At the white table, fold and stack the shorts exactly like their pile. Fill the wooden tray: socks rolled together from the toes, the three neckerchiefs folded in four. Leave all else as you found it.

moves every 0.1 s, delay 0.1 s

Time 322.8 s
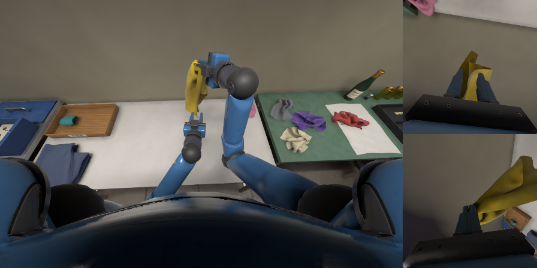C560 R501572366457531585490592462002e534631295 L495631353507521597400500508033e443649239 E500560

L500500499500500500489
hold
hold
L500499500500500500489
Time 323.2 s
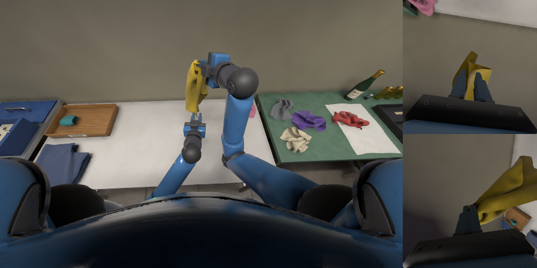C560 R501572366457531585490592462002e534631295 L495631353507521597400500508022e443649239 E500560

hold
L500500500
L500500500500500500489
hold
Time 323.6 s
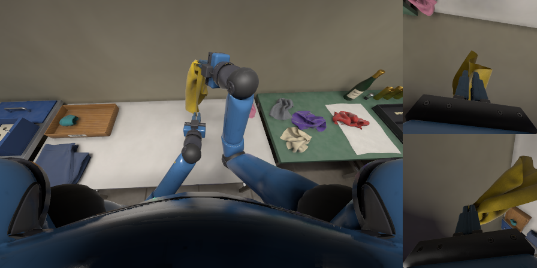C560 R501572366457531585490592462002e534631295 L495631353507521597400500508005e443649239 E500560

hold
hold
hold
hold
